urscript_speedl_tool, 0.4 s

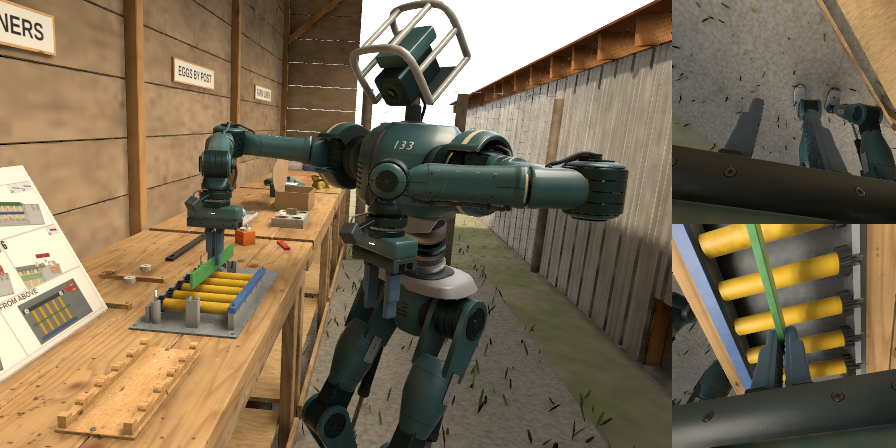R -252 311 1055, 0 100 -2, -100 0 8, 5. L 89 290 767, 0 100 0, -54 0 84, 40. Base. Camera 421, 1 20 98, 100 -6 0

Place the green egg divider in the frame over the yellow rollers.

speedl(in_tool([0.000, -0.002, 0.011, 0.00, 0.01, -0.01]), a=5) # right
rq_move(255) # right
speedl(in_tool([0.000, 0.000, 0.000, 0.00, 0.00, 0.00]), a=5) # left
rq_move(162) # left
set_base([0.000, 0.000, 0.000])
